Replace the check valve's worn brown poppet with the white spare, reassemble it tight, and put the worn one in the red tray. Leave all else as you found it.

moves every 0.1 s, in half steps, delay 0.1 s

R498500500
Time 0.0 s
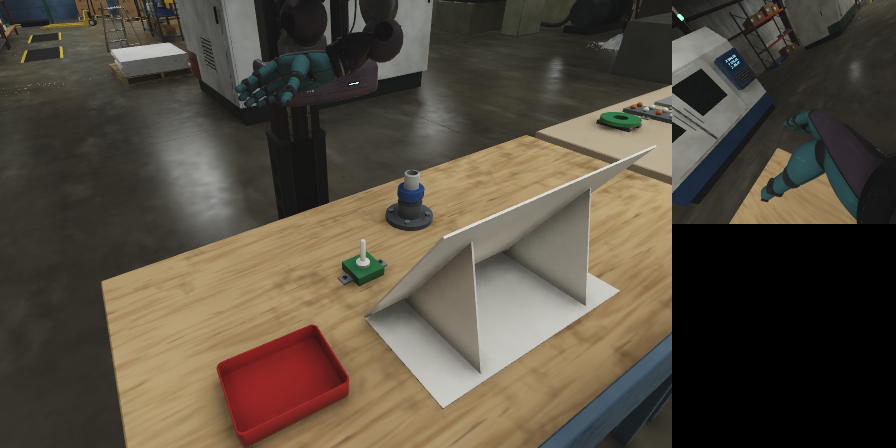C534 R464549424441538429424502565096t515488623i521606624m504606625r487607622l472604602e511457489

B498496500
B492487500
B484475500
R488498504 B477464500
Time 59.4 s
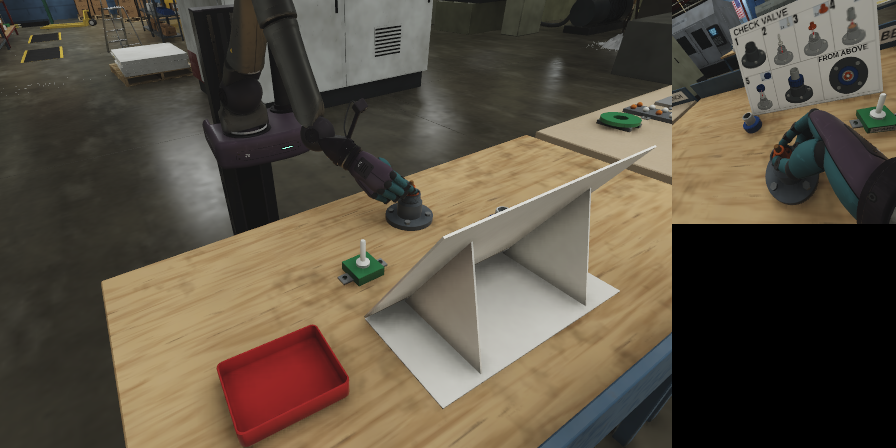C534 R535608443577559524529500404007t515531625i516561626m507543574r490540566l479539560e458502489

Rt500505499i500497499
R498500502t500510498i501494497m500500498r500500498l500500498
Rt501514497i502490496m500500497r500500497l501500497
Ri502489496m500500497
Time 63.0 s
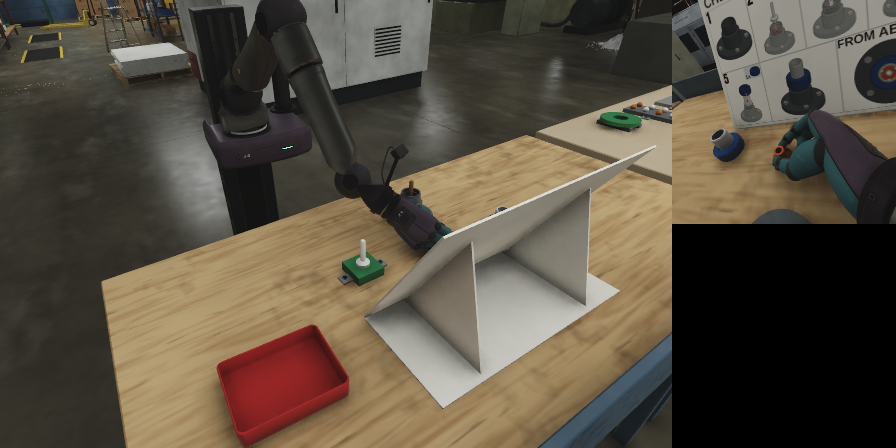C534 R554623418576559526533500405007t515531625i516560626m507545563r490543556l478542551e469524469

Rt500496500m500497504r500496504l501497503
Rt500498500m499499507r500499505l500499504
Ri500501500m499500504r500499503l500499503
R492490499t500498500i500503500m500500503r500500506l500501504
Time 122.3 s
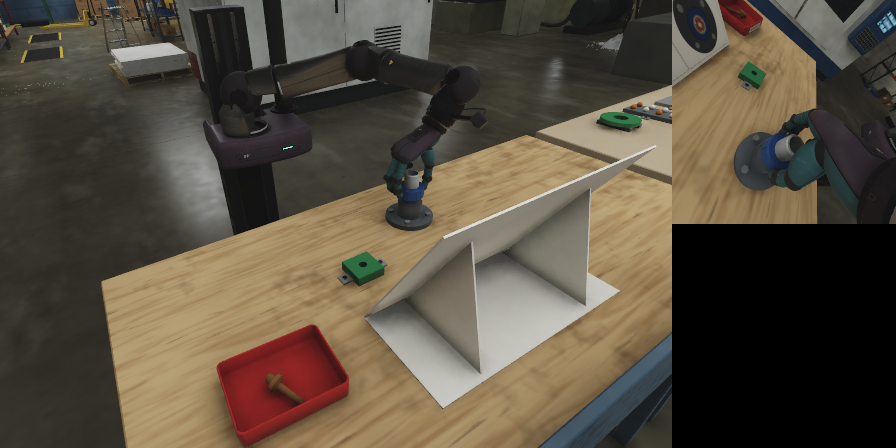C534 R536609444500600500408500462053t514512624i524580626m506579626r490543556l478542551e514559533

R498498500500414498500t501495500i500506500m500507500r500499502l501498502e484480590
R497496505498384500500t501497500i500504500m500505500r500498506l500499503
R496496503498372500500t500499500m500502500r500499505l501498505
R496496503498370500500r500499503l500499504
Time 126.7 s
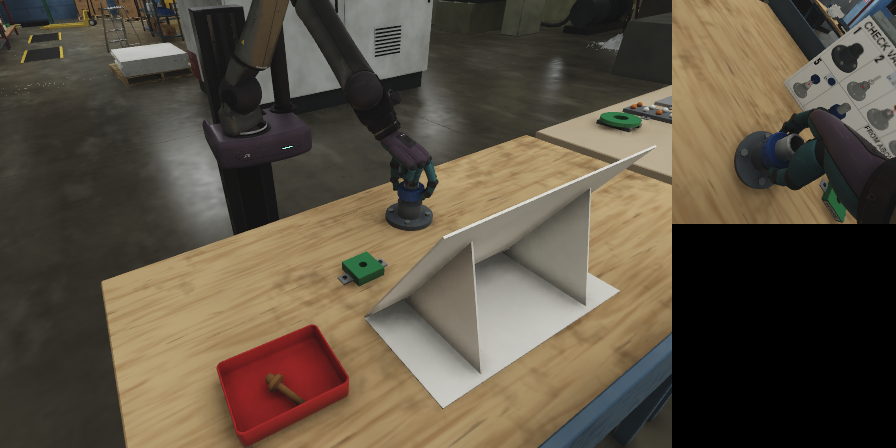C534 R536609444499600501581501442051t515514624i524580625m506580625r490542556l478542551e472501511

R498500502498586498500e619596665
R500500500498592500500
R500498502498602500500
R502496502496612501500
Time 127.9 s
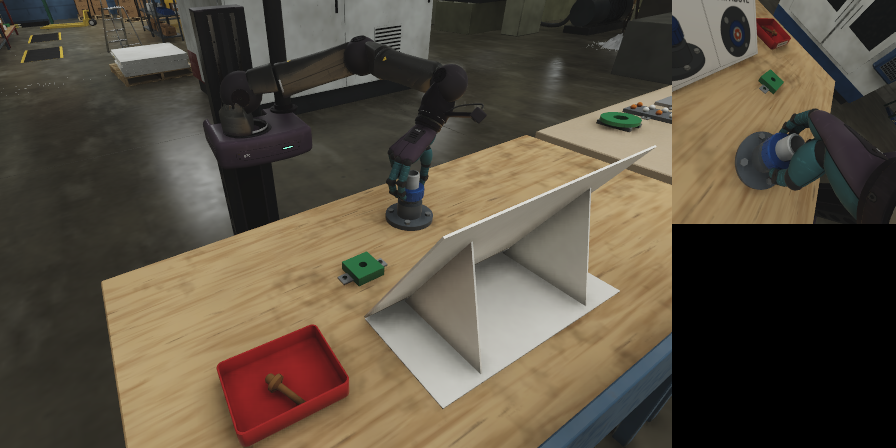C534 R536610444500600500416500446051t513514624i523580625m506580626r489543556l478542551e513558538

R498498500500514500500
hold
hold
Rt504514499i499494500m501493499
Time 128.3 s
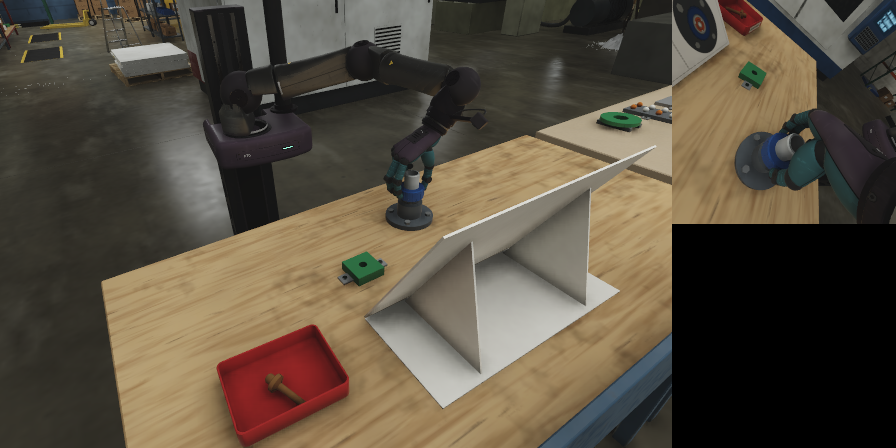C534 R536610444500600500407500462051t514514624i523580625m506580626r489543556l478542551e514559533

R498498498500498500500t502506500i500498500m500497500
Rt500499500i500501500m500501500
R498498498500490500500t500498500i500503500m500503500
R498498500500454500500t500496500i500505500m500505500e495498547
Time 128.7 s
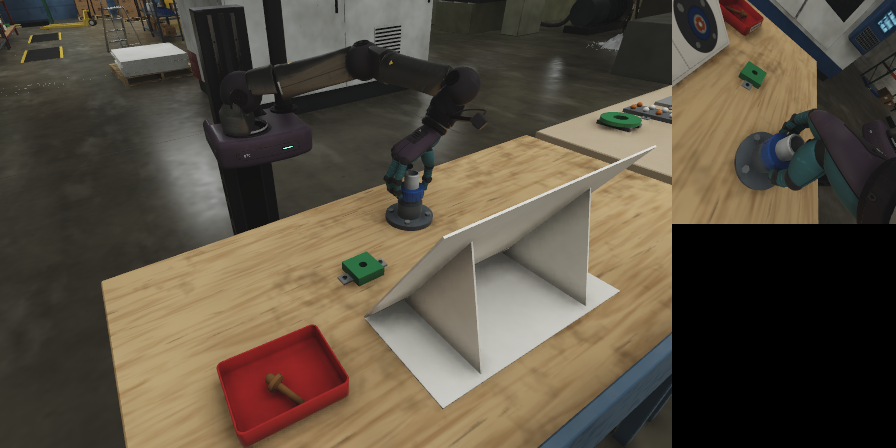C534 R536610444500600500408500461054t513512624i524581625m505581626r489543556l478542551e514558533

R498498502500414500500t501495500i500505500m500506500r500499502l500499501
R499496504500384500500t501495500r500498506l500499503
R496496503498372500500t501498500m501502499r500499504l501497504e463438597
R496498501498368500500t501500500r501497504l501499505
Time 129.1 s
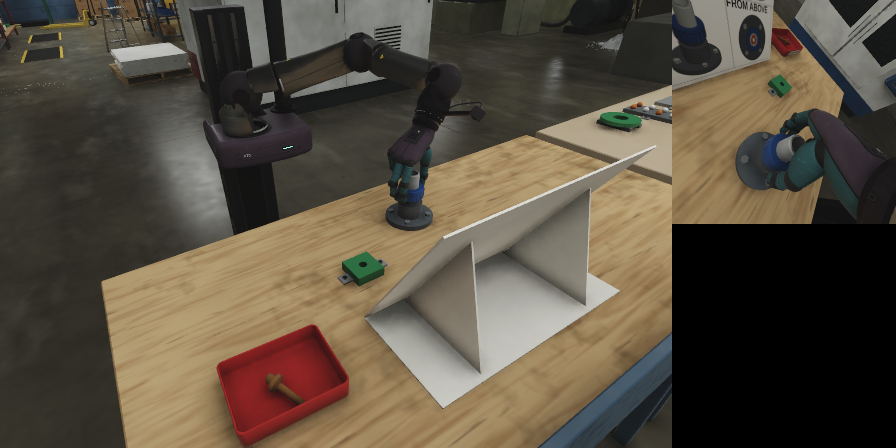C534 R536610444500600501436501423065t514506624i524586625m506587626r490541559l478541553e512555544

R496498501498368500500r501498504
R496498503498372500500l500500503
R496500503498376498500r500500502l501499502
R496500503498388498500r500500502l500500502
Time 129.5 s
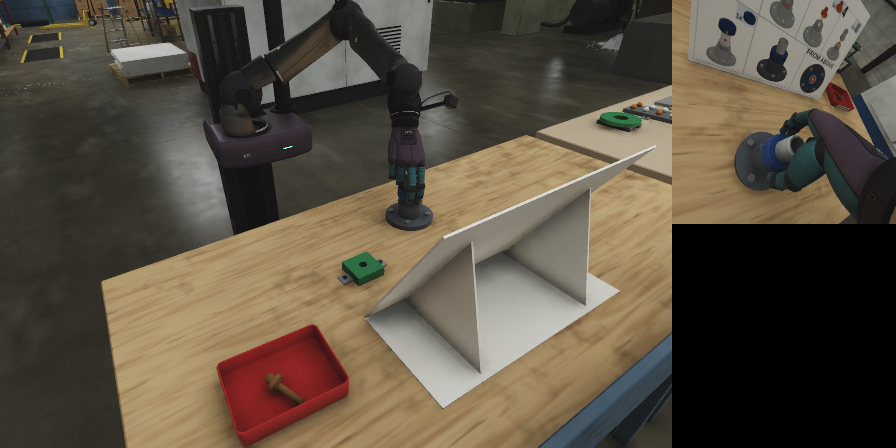C534 R536610444499600502507502400065t515507624i524586625m506587625r491539564l478539558e503536551

R496498503498400498500e385346360
R499494504497410496500r499501501l500500501
R500492502497414496500r499501501
R500488502497416496500
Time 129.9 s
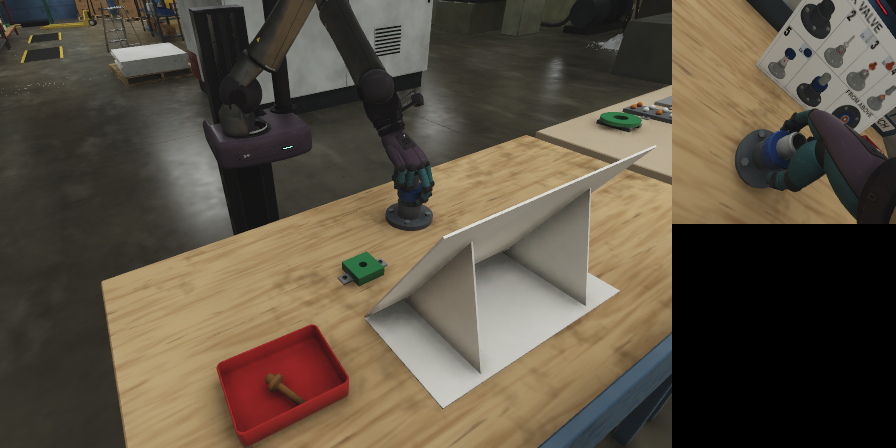C534 R535611444499600502561502421065t515507624i524586625m506587625r490540565l479539559e485508529

R500488500498416498500e414466376
R500490502498408498500e436490391
R500494502500392498500e459508397
R500496500502378498500
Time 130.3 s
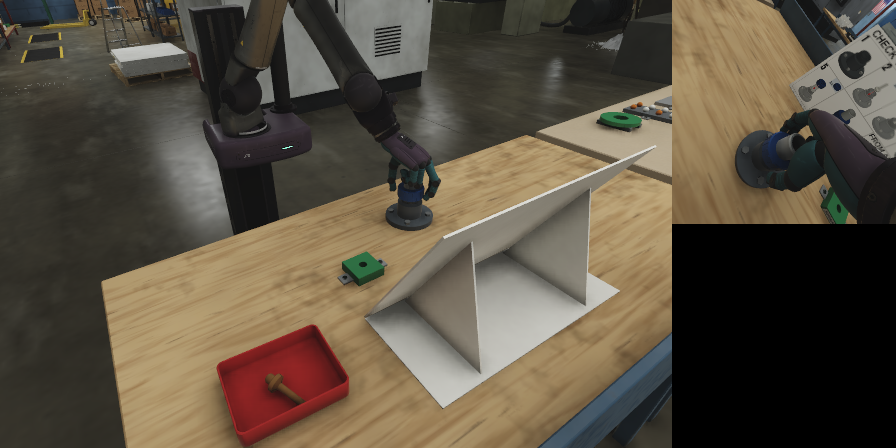C534 R536610444498600499592501461065t515507624i524586625m506587625r490540566l479539560e469500507

R500496498502370498500
R498496498502368498500
R496498501504368497500e527566415
R494500501504368499500
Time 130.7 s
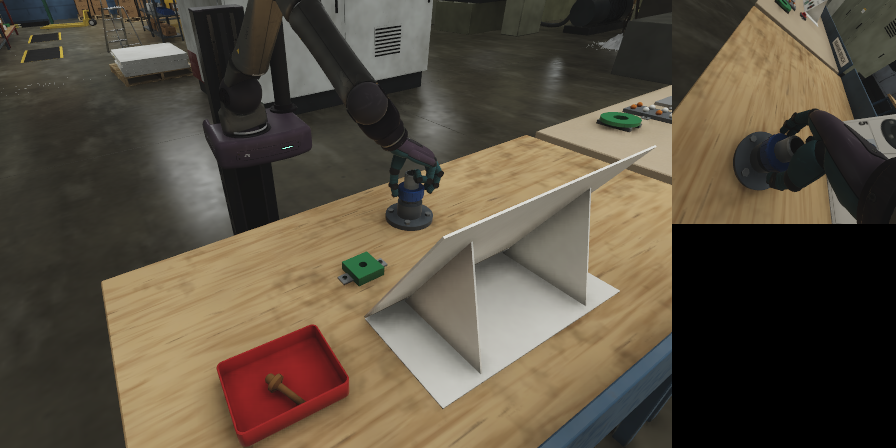C534 R537609444500600498594501535065t515507624i524586625m507587625r490540566l479539560e467506490

R494500501502368502500
R494500501502368502500
R494500499500368502500e560592454
R494500501502392502500
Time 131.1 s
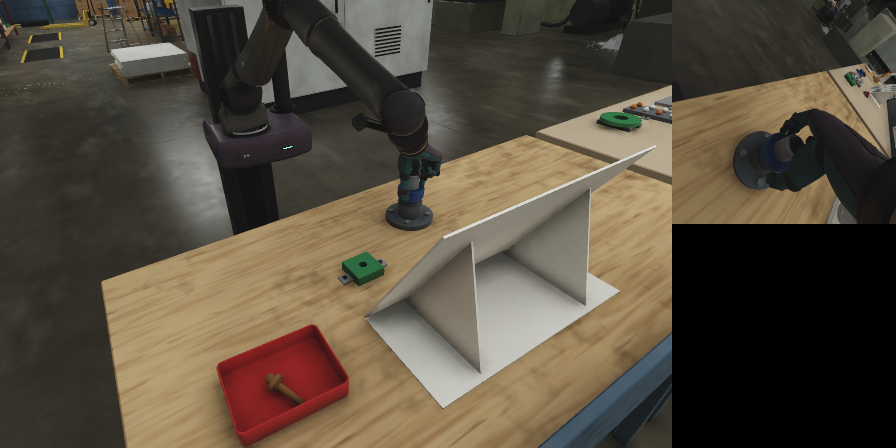C534 R536609444501600499543500590065t515507624i524586625m507587625r490540566l479539560e473518478

R496500501502434502500
hold
R494500501500492502500
R496500503t500512500i500488500m500488500
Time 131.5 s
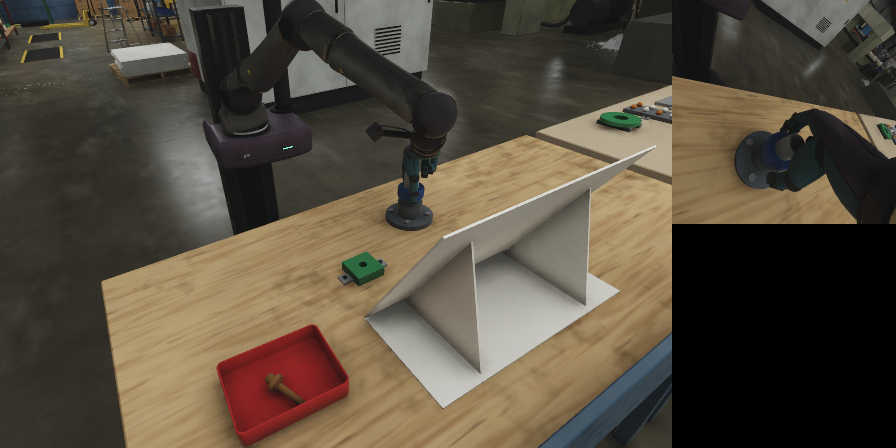C534 R536609444501600500506500600065t515507624i524586625m507587625r490540566l479539560e480528475

hold
Rt500511500i500488500m500488500
Rt500503500i500498500m500498500
Rt501515498i499494499m500494498r500500498l500500498
Rt502527495i498489498m499489497r500500497l501500497
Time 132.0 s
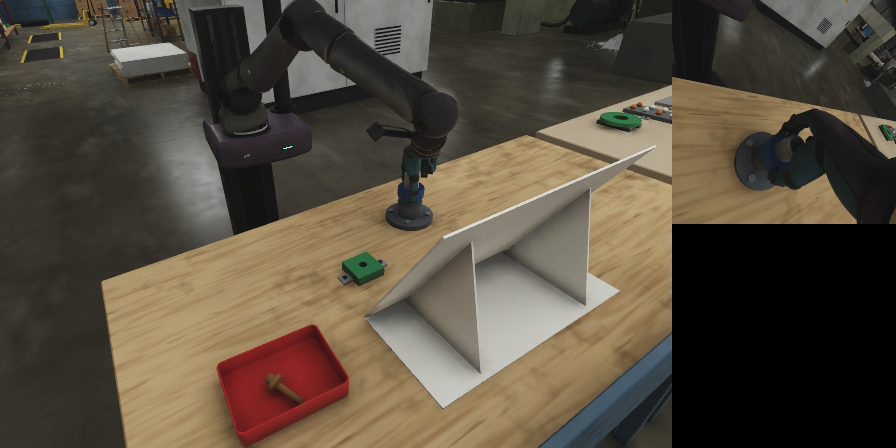C534 R536610444500600500505500600053t515512625i524580626m507580626r490540566l479539560e480528475

R498498498500522500500t502529494i498486498m499486496
R498498500498562500500t502530493i498483497m499484496r500500497l501501497
R498498500498600498500m500484496r500500497e457434525
R498498500500620498500l501500498
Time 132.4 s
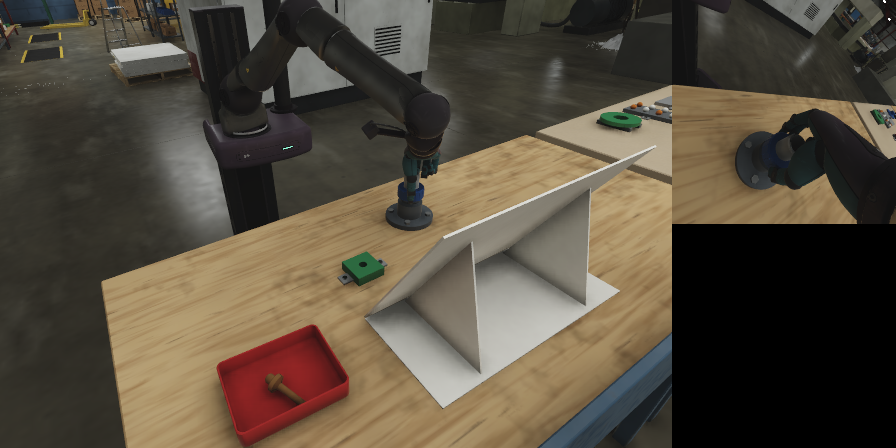C534 R536610444499600500525500597050t515515624i524580625m506580625r490540562l479540556e478526475

R498498500500628498500r500500497l500500498
R498498500500630500500
R498498500500630500500r500501497l500500498e463428575
R498498500498630498500
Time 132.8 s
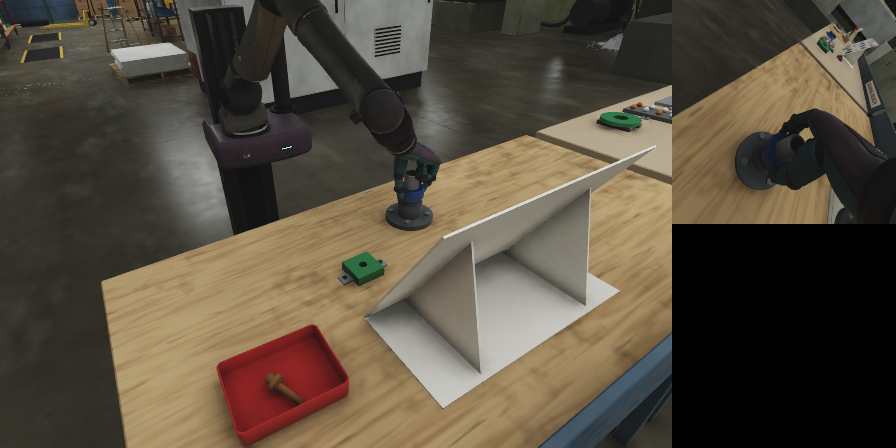C534 R536610444499600500584500554050t515514625i524579625m506579625r490540559l479540554e470512483

R496498501498630498500i498485498m500486496r500501498l500501498
R496498499498630498500
R496498499498620500500
R496498501498606500500r500501499l500501499e533484596
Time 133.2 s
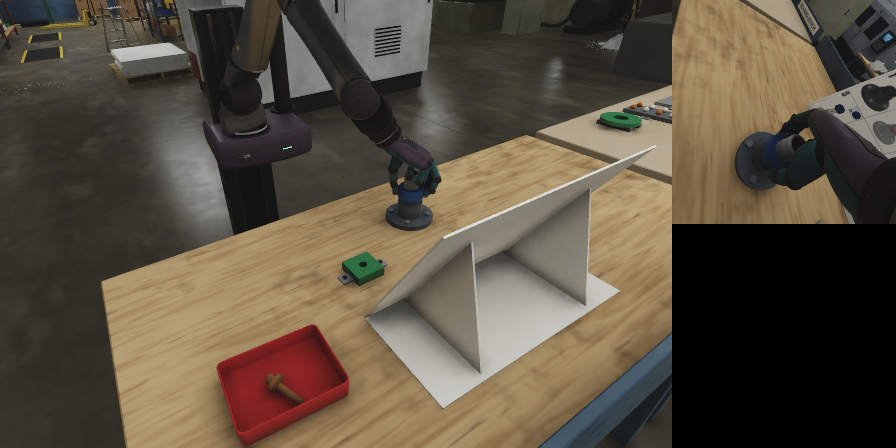C534 R536610444500600501598500481050t514514624i524579625m506579625r490541557l478541552e466502497

R496500501498594500500
R496500501498586500500
R498500500500584500500i498484497m500485496r500502499
R498500500498584500500e616578660
